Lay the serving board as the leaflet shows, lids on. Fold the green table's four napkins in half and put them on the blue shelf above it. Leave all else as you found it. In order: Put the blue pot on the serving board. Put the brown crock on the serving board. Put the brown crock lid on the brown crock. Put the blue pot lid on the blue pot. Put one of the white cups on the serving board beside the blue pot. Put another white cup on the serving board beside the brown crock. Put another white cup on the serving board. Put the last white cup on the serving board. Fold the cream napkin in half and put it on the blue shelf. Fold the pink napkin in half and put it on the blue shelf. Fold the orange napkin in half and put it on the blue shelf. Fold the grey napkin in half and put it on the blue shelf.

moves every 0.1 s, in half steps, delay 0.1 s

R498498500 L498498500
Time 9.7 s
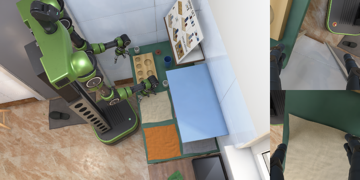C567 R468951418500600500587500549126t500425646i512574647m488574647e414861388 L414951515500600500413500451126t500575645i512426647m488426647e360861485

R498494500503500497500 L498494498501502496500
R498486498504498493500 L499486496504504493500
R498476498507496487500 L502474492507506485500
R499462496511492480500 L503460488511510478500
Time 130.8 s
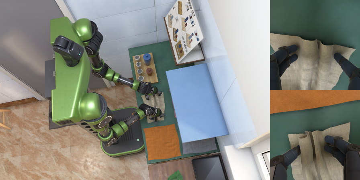C567 R486958377499600500400499494039t500473645i512530646m488528646e409870323 L481958422499600500598501522079t500550645i512454646m488454646e389870445

Rt500479500i500518500m500519500 L498508502t500476497i500521498m500521498
Rt500483499i500516500m500517500 L498508502t500485498i500516499m500515499
Rt500493499i500515499m500515499 Li500511500m500512500
Rt500501500i500514500m500513499 Lt500500501i500508500m500509500
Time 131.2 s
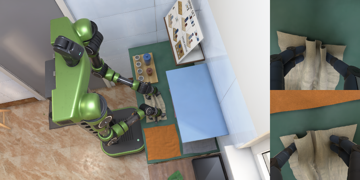C567 R486958377500600501400500494075t500450645i512542646m488543646e409870323 L480958422499600500598501522039t500526643i512471645m488469645e389870446

Rt500502500i500501500m500502500 Lt500502501i500506500m500508500
Rt500507501i500492501m500492501 L503506503t500508502i500498501m500500501
Rt500502501i500498501m500498501 Lt500515502i500488501m500490501
R499508496t500513499i500491500m500490500 L503504503t500517502i500484501m500486501
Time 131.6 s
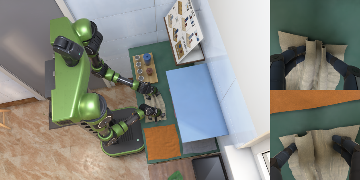C567 R486958377500600500400500494077t500452645i512545646m488547646e409870323 L480958422499600500598501521041t500529644i512472646m488470646e389870446

Rt500522497i500483499m500484499 Lt500517501i500483500m500485500
Rt500525496i500480498m500480498 Lt500515500i500485500m500486500
R498506498i500480498m500482498 Lt500512500i500488500m500488500
Rt500507499i500483499m500486499 Lt500508500i500490500m500491500
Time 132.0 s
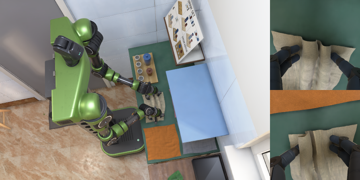C567 R485958377499600500400499494047t500473643i512538646m488537645e409870323 L481958422500600500598500521072t500546645i512457646m488458646e389870446

Rt500500501i500488500m500492500 L498506502t500501500
Rt500498502m500497501 Lt500496500i500501500m500501500
Rt500497502i500491500m500500501 L496506501t500486500i500511500m500510500
Ri500492500m500501501 Lt500477498i500519499m500519499
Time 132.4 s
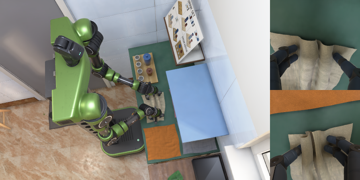C567 R485958377499600500400499495038t500475643i512534646m488527645e409870323 L481958422500600500598500521078t500549645i512454646m488455646e389870446

Rt500497501 Lt500474496i500522498m500521498
Ri500493500m500502501 Lt500481497i500518498m500517498
Rt500497501 Li500513499m500514499
Lt500499501m500509500
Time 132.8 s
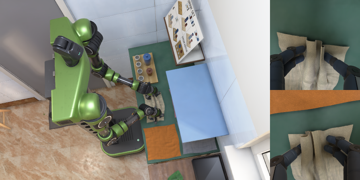C567 R485958377499600500400499494039t500474644i512533646m488527646e409870323 L480958422499600500598501522035t500524642i512473645m488472645e388870446

Lt500502502i500504501
Ri500494500m500502500 Lt500503502m500504501
hold
Rt500497500 Lm500503501
Lt500502501
Rt500497501m500502501 Lt500502501
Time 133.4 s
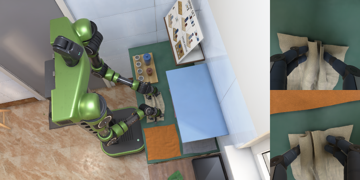C567 R485958377499600500400499494041t500472645i512533646m488528646e409870323 L480958422499600500598501521032t500525644i512477646m488475646e388870446

Rt500491503i500502503m500509503 Lt500510503i500492503m500495503
Rt500476505i500519504m500527504 Lt500526505i500470505m500476505
Rt500459502i500537501m500538502 Lt500544502i500458502m500455501
Rt500458498i500536499m500542498 Lt500544498i500453498m500456499
Rt500471495i500536495m500541494 Lt500529495i500454493m500456494
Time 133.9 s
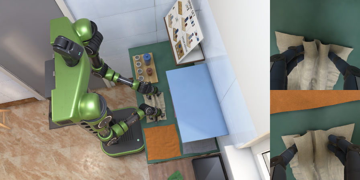C567 R487957377500600500400500494073t500451650i512542650m488540650e409870323 L482957422500600500598500521066t500548650i512464650m488465651e389870445

Rt500489496i500535491m500527492 Lt500512497i500472492m500456490
R485514493i500540487m500506497 L483514502t500503499i500493498m500454486
Rt500501500i500532486m500497501 Li500503501m500461482
Ri500510495m500495502 Lm500486493
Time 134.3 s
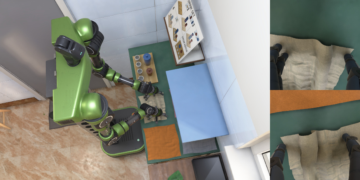C567 R486958377499600500400499494126t500423645i512577646m488579645e409870323 L481958422499600500598501521126t500577645i512420644m488423645e389870445

Ri500491504 Lt500497501m500508504
R500504498t500503501i500485507m500497501 L500504500i500502501m500518510
Rt500503501i500488506 L500506500t500497501m500516508
R498506498i500494503m500496502 L498506500i500503502m500509504
